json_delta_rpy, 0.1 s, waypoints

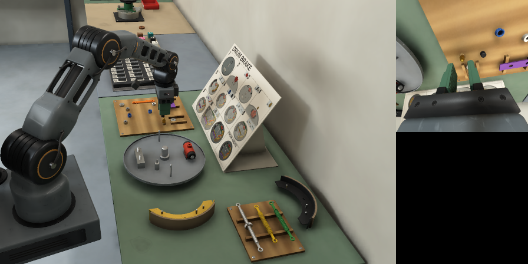R 524 290 66, 0 -1 -100, 25 97 -1, 25. Base. Camera 35 -845 807, 40 72 -56, 89 -45 7

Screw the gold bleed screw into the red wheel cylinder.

{"arm": {"position": {"x": 0.1, "y": -0.6, "z": -15.1}, "rotation": {"roll": 0.0, "pitch": 0.0, "yaw": 3.4}}}
